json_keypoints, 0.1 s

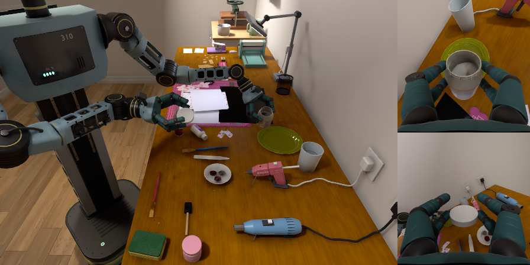R 450 209 290, 80 60 -2, 53 -71 -47, 47, tips 19 -32 131, 19 31 131, -19 33 131, -19 -33 131. L 510 615 120, 72 8 -69, -23 -91 -34, 53, tips 19 34 130, 19 -35 131, -19 -37 131, -19 36 131. Camera 949 -197 711, -57 54 -61, 69 72 -1
{"right": {"points": [354.1, 136.7, 291.8, 432.1, 232.8, 305.5, 467.3, 185.6, 274.5], "thumb": [18.6, -31.5, 131.1], "index": [18.6, 31.2, 130.8], "middle": [-18.6, 32.6, 131.2], "ring": [-18.6, -32.7, 131.2]}, "left": {"points": [423.7, 606.0, 203.4, 501.4, 582.2, 107.8, 518.1, 648.5, 132.7], "thumb": [19.1, 34.0, 130.3], "index": [18.6, -35.0, 131.0], "middle": [-18.6, -36.6, 131.0], "ring": [-18.6, 36.3, 131.0]}}

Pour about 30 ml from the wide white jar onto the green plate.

{"right": {"points": [351.7, 138.1, 288.3, 430.3, 234.1, 299.9, 468.1, 181.9, 280.9], "thumb": [18.6, -31.9, 131.3], "index": [18.6, 31.6, 130.9], "middle": [-18.6, 3.6, 122.2], "ring": [-18.6, -2.7, 121.2]}, "left": {"points": [468.4, 619.7, 206.0, 539.3, 621.4, 105.0, 552.5, 671.0, 131.6], "thumb": [18.1, 17.0, 127.3], "index": [18.6, -8.0, 124.0], "middle": [-18.6, -6.6, 124.0], "ring": [-18.6, 6.3, 124.0]}}
